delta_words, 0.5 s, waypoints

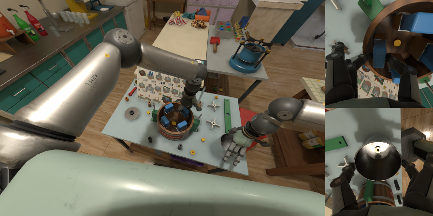R 367 590 169, -1 100 -2, -41 -2 -91, 107, tips 0 -65 145, 23 102 129, 0 60 147, -23 103 129. L 148 588 383, 3 100 2, -87 3 -49, 26, tips 0 24 145, 23 -84 143, 0 -20 146, -23 -78 145. Base. Camera 735, 0 83 56, 100 0 0

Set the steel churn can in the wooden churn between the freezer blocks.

R right 1 up 18 tipaway 0 close 20t500529502i500489510m500456496r500487510 L left 4 up 31 away 3 open 37t500519500i500486491m500480500r500478485 B500500500
